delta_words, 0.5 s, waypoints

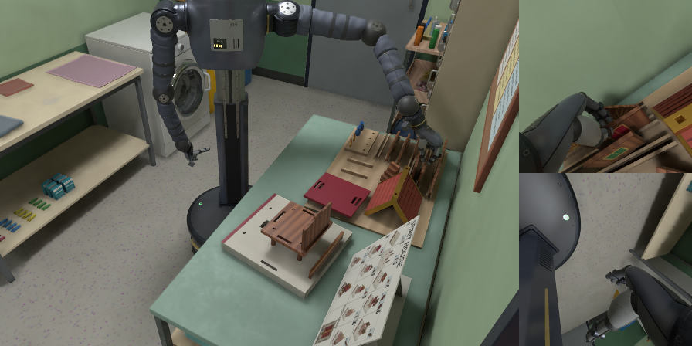R -298 1263 1755, 65 39 65, -66 71 24, 96, tips 15 -12 123, 21 106 124, 4 106 125, -13 107 122, -28 104 102. L 634 879 1197, 5 100 -3, -88 6 47, 3, tips 15 -38 125, 24 -56 125, 6 -56 126, -9 -40 59, -21 -40 53. Base. Camera 1821, 1 62 78, 100 -1 0

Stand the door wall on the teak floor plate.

R right 0 L left 6 up 104 near 2 cw 1 tipleft 1 close 3t501488496i499505498m500506497r499498498l500499499 B500500500
